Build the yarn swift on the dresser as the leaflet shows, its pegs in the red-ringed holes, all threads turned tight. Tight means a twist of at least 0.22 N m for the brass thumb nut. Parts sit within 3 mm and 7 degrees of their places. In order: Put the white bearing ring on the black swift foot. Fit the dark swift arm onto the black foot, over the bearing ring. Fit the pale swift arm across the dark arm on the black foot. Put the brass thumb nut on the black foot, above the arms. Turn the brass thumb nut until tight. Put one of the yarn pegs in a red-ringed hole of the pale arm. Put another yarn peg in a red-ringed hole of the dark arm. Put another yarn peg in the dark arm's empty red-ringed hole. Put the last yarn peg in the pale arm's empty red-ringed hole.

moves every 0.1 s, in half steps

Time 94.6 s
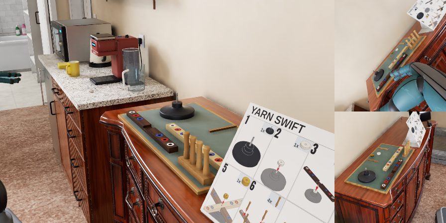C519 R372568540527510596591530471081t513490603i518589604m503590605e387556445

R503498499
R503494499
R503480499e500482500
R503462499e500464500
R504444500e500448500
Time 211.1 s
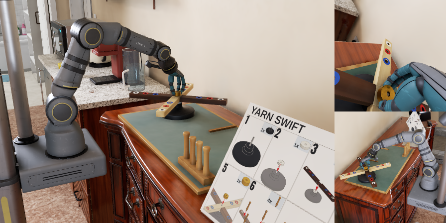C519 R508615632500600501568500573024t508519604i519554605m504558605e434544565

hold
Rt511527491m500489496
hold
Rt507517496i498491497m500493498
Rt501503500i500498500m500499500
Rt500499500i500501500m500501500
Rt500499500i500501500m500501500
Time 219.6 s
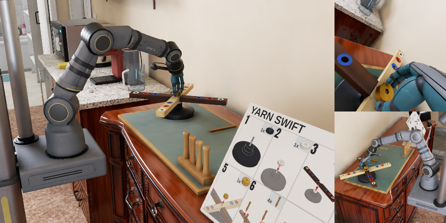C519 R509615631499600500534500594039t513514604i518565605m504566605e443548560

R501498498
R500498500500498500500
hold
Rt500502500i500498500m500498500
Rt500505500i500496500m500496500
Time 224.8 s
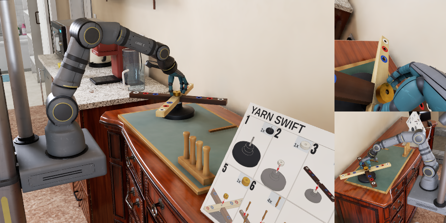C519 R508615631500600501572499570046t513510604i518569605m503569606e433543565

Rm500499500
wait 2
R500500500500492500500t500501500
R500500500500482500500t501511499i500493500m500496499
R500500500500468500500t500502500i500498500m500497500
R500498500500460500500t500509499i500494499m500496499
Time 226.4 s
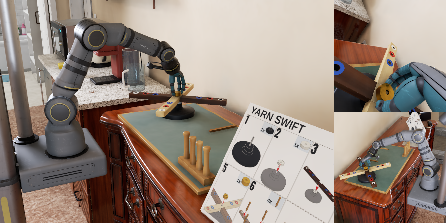C519 R508615631500600500555500584030t513518604i518561605m503560605e437545562

Rt500503500i500496500
Rt500499500i500501500m500496500
Rt500506499i500497499m500498499
Rt501521494i499487497m500494498
Rt503534487i499478493m500490496
Rt502526491i499483495m500491497
R503500500500506500500t503527490i500482494m501489496
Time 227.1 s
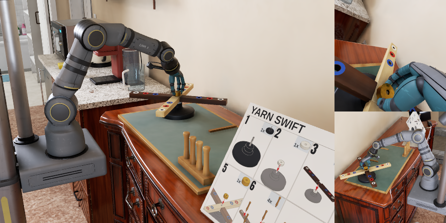C519 R508615632500600500555500584025t513521604i517558605m503558605e437545562

R504500501500514500500t503529489i499481494
R504498501500528500500t503533486i499478492m501488495
R503500500500542500500t504536483i498477491m500486495
R504500498500552500500t506537483i499477491
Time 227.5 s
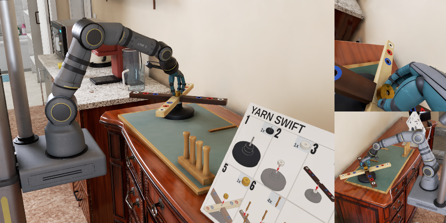C519 R508615632500600500562500578025t511520604i518557605m504558605e435544564

R505500496500556500500
R506498495500548500500
hold
R503498500500514500500t511537482m502488495
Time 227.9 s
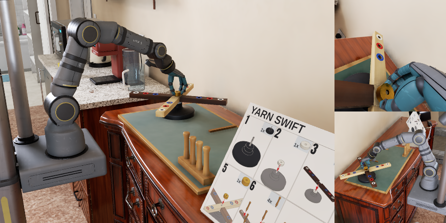C519 R508615632500600500583500556023t507521604i519557605m502556605e431543567

hold
hold
hold
Rt517512501i499499501m499490501
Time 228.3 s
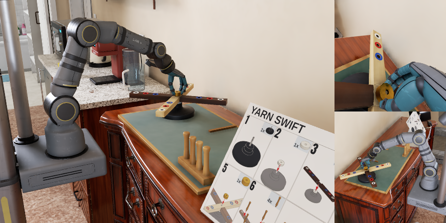C519 R508615631500600500584500554023t508521604i519557605m504556605e431543567

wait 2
Rt513514498i499496499m501493499
Rt511515497m501493499
Rt509516497
hold
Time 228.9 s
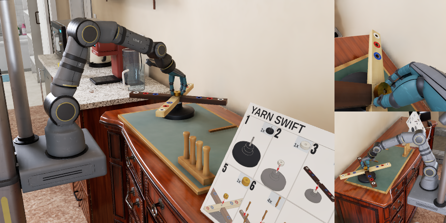C519 R509614631500600500584500554025t518518607i518559606m503553609e431543567

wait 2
R496504505502516501500
R496504505502532501500
R496504505500544500500
R498502506500544500500
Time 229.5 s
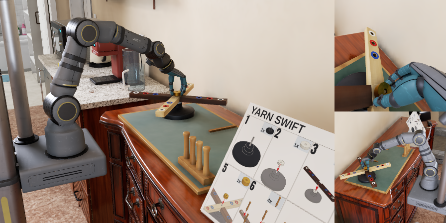C519 R509614631500600501589500546026t518518607i518559606m503554609e429543569

R498502503500532500500t503514497
R499502502500518500500t499513498i499497499m501491498
Rt498513499i499498500m501490499
Rt498513499
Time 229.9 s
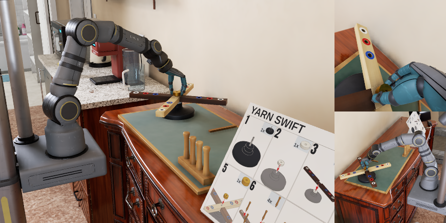C519 R509614632501600501595499530024t523521607i518558606m502555610e428543571

Rm500489498
Rt499510499i500499500m500492498
Rt500503500m500497499
Rt501499500i500501500m501500500
Rt501499499m501501499
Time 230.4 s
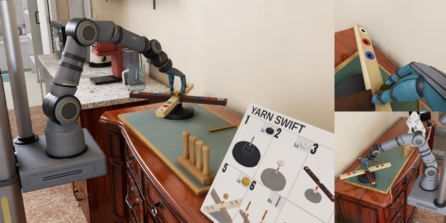C519 R509614632501600501596499529025t523520608i517559606m501556612e428543571

Rt500498499i500502499m501502499
Rt500498499i500503499m501503499
Rt498495499i500506500m501505498
Rt494495498i500510500m501509496
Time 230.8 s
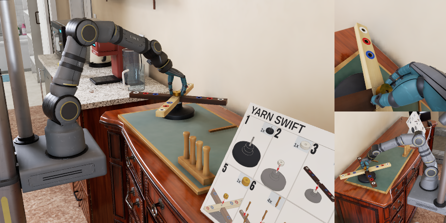C519 R508615632501600500596499529031t523518607i517562605m503559610e429543571

Rt492493498i500514500m501512496
Rt493492498i500515499m501510496
Rt495494499i500509500m500505498
Rt497497499i500503500m500501499
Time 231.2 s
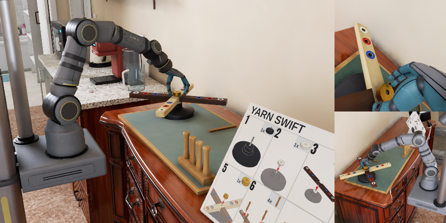C519 R508615632500600500596500529050t516511605i518577605m504570606e429543571

Rt498503500i500496500m500496500
R502500497500492500500i500490500
R501500496500482500500i500488500
R501500496500464500500t500510499i500495500m500497499
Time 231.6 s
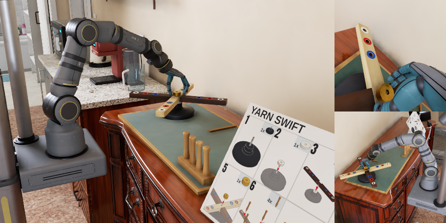C519 R508615632500600500595500531045t513512605i517572605m504567605e429543571

R501500498500446503500t499501500m500499500
R504498498500434500500t500501500i500498500m500499500
R506498499500434500500t500496500
R503498500501452498500t500498500
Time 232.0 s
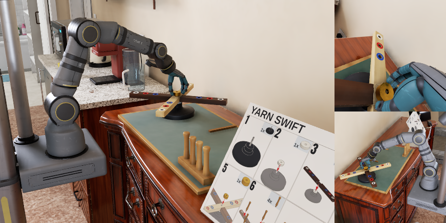C519 R509615631500600500578500562039t513515605i517567605m504565605e432543566

hold
Rm500501500
R501498498500498500500
hold
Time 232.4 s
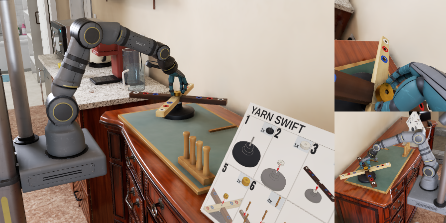C519 R509615631500600500571500570040t513513604i517566605m504566605e433544565

hold
Rt500503500i500497500m500497500
Rt500505500i500495500m500495500
Ri500495500
Rt500504500i500495500m500495500
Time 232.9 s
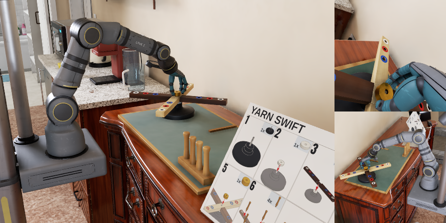C519 R509615631500600500571500571034t513516605i517563605m504563605e433544565

Rt500504500i500495500m500495500
Rt500499500i500495500m500495500
Ri500499500m500495500
Rm500495500
Rt500508499i500494499m500498499
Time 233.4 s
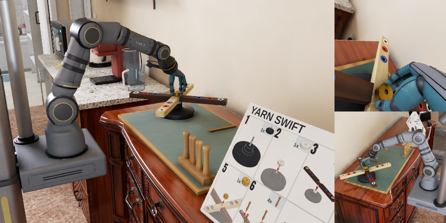C519 R509615631500600500571500570029t513516605i517559606m504556606e433544565

Rt501521495i500486496m500495497
R501500498500502500500t502526492i500483494m500493496
R500500500500516500500m500493497
R500500500500532500500t502525492i499482494m500492498
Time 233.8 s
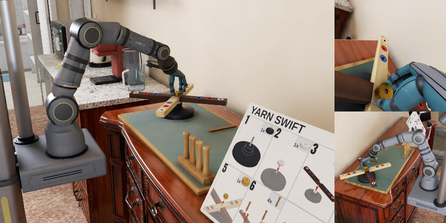C519 R509615631500600500574500567024t513520604i519557605m503555604e433543565

R499498502500544500500t503528490i498480494m501492498
R499498502500548500500t504531488i498478492m501491497
R499500502500550500500t507532487i499478492m501490496
R497500500500548500500
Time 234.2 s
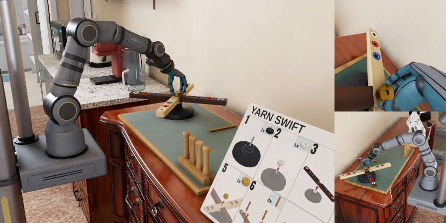C519 R509615632500600500590500545023t506521604i519556605m504556605e430543569

R498498499500534500500t511532487
R499498502500518500500
Rt514531487i495479491m500488495
R499498502500502500500
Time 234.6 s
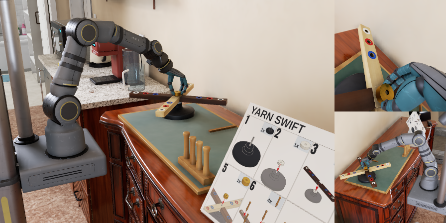C519 R508615632500600500594499534022t505521603i519556605m503556605e429543571

Rt516532487
hold
R498498499500504500500t518533486
R498500499500518500500
R498500499499530502500t519533486m501489496
